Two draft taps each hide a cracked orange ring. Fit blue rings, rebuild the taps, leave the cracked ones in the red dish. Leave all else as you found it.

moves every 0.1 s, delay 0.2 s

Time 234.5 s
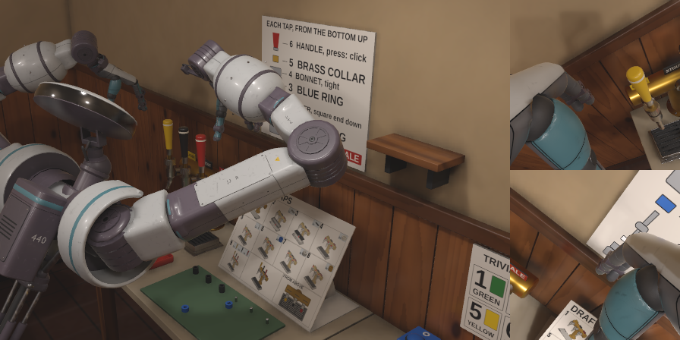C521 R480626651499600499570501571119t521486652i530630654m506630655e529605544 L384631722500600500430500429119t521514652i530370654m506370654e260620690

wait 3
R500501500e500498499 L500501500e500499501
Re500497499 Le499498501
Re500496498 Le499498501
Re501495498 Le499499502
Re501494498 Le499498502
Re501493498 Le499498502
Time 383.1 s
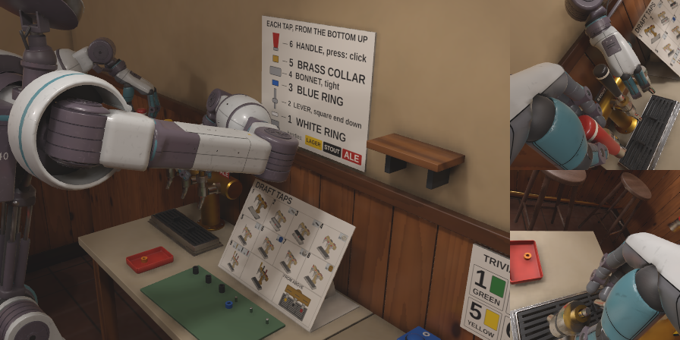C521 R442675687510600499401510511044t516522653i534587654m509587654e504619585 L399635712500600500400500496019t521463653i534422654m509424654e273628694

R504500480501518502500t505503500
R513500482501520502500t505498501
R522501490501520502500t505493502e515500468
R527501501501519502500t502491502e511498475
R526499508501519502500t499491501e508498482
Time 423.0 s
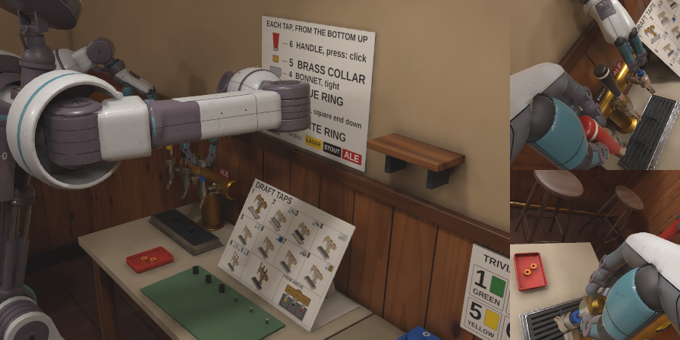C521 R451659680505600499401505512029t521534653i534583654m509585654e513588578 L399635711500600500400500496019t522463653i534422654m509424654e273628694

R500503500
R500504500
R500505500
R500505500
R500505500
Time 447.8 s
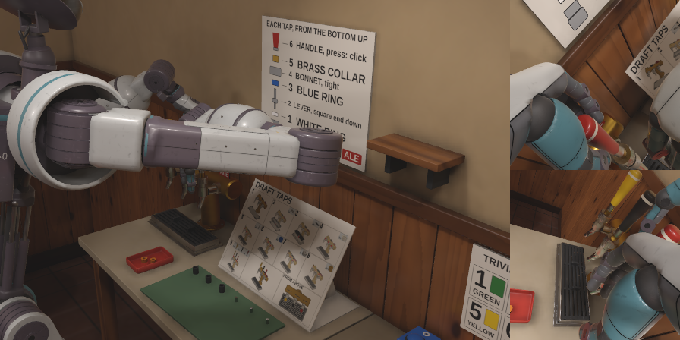C521 R445667648500600500479500598046t521525653i534591654m509592654e525603534 L451647680500600500402500482041t521472653i534411655m509411655e329650700

R500500500 L500481500
L500480500
L499481500
L495483500
L489483501
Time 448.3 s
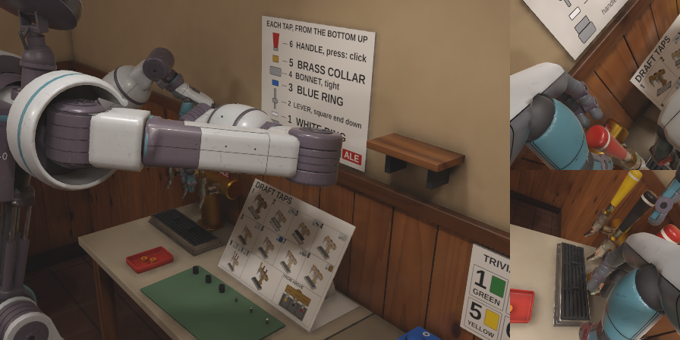C521 R445667648500600500479500598046t521525653i534591654m509592654e525603534 L451637680500600500402500482052t521478653i534406655m509406655e333645702

L477483501
L466483502
L460484503
L461485503
L470489503
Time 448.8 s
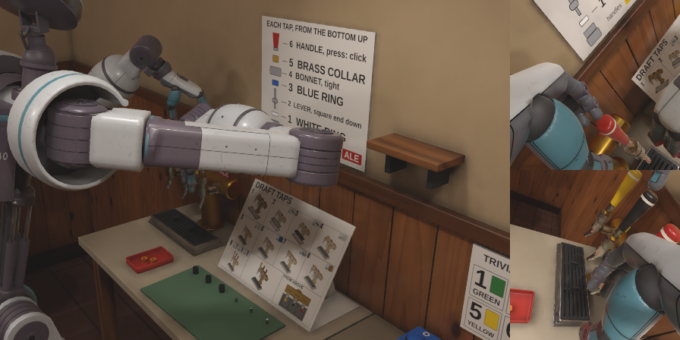C521 R445667648500600500479500598046t521525653i534591654m509592654e525603534 L438628681500600500402500482052t521478653i534406655m509406655e324641705

L480493502
L491497501
L497499500
hold
hold
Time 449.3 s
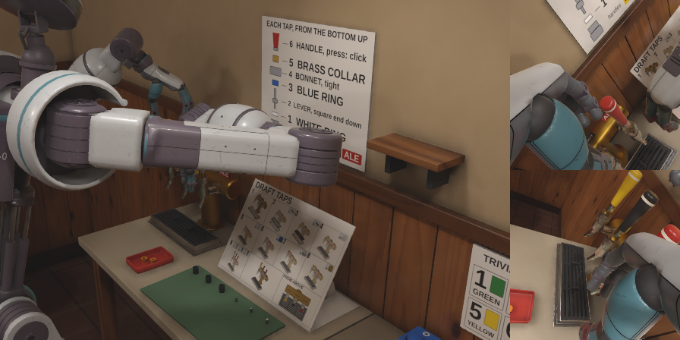C521 R445667648500600500479500598046t521525653i534591654m509592654e525603534 L428625682500600500402500482052t521478653i534406655m509406655e315638705

hold
hold
L500500501
hold
hold
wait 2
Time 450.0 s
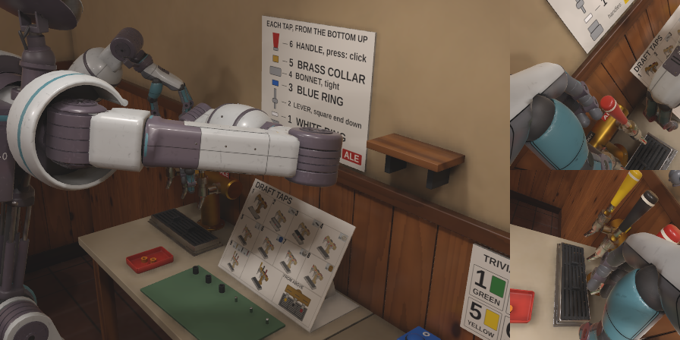C521 R445667648500600500479500598046t521525653i534591654m509592654e525603534 L428625682500600500402500482052t521478653i534406655m509406655e315638705

hold
hold
hold
hold
hold
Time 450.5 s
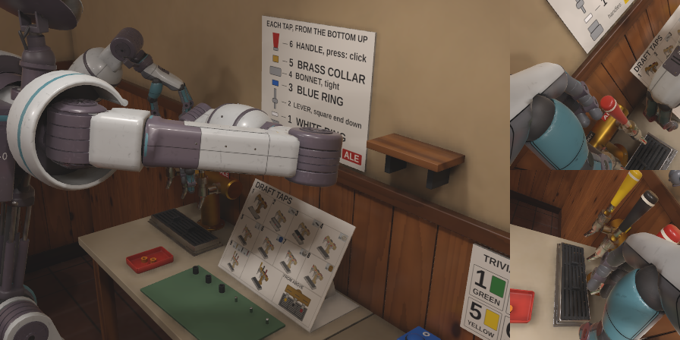C521 R445667648500600500479500598046t521525653i534591654m509592654e525603534 L428625682500600500402500482052t521478653i534406655m509406655e315638705

hold
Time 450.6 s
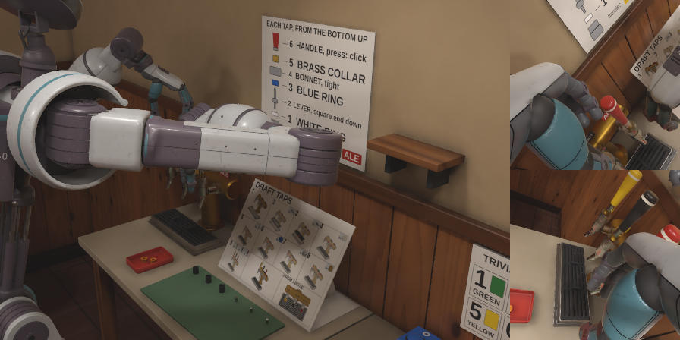C521 R445667648500600500479500598046t521525653i534591654m509592654e525603534 L428625682500600500402500482052t521478653i534406655m509406655e315638705

hold
hold
hold
hold
hold
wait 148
done
